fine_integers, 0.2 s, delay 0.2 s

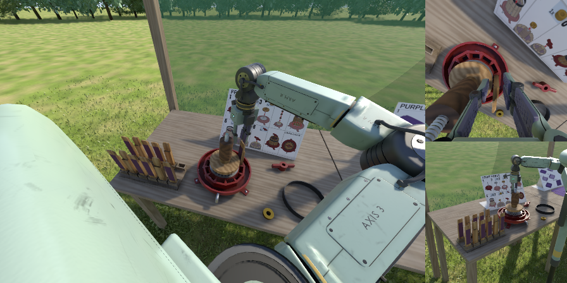R 630 234 951, 0 0 -100, 85 -53 0, 28. Base. Camera 220 51 1351, 56 45 -69, 62 -78 0
62959,23439,95063,-27461,-15226,28,2815,0,0,0

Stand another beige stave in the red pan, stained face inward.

60735,29297,97599,-25355,-18508,-19,2815,-4,3,0
